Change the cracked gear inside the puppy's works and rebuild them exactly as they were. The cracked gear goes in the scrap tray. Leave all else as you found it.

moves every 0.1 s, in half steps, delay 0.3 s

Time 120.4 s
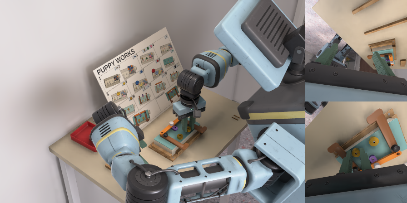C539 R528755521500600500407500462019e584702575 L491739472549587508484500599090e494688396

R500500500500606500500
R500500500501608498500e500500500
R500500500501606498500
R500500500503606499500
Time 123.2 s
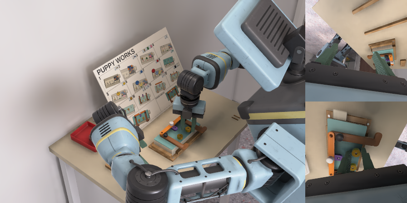C539 R528755521500600500597500477026e584706575 L491739472549587508484500599090e494688396

R500496500498394499500
R500498500498394499500e503492504
R500498500499392502500
R500498500499394502500
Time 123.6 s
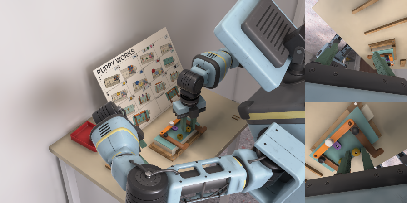C539 R528754521500600500587500549026e584704574 L491739471549587508484500599090e494688396

R500500500500394500500
R500500500500396500500
R500500500498394499500e500494500
R500500500498394499500
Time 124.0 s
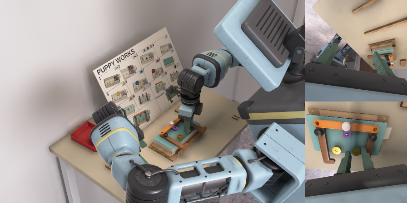C539 R528753521499600500527500596026e584703575 L491739471549587508484500599090e494688396

R500500500500392500500
R500500500500392500500
R500500500500394500500e498492499
R500500500500394500500
